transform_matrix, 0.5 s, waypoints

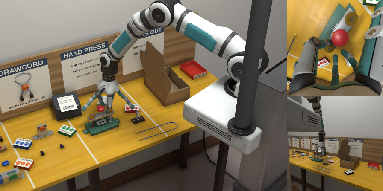R 671 143 94, 2 10 -99, 84 -54 -4, 39, tips 0 -31 148, 113 -36 129, 15 21 147, -15 21 147, -113 -36 129. Base. Camera -622 1205 1370, 57 -57 -59, -71 -71 0
matrix: 0.544 0.839 0.024 0.671 0.833 -0.543 0.105 0.143 0.101 -0.037 -0.994 0.094; gripper: 0.039; thumb: 0.000 -0.031 0.148; index: 0.113 -0.036 0.129; middle: 0.015 0.021 0.147; ring: -0.015 0.021 0.147; little: -0.113 -0.036 0.129
base: 0.000 0.000 0.000

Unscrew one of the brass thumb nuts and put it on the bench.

matrix: 0.542 0.840 0.027 0.634 0.834 -0.541 0.102 0.127 0.101 -0.033 -0.994 0.093; gripper: 0.034; thumb: 0.000 -0.022 0.145; middle: 0.016 0.020 0.146; ring: -0.015 0.021 0.146; little: -0.113 -0.037 0.129
base: 0.000 0.000 -0.002
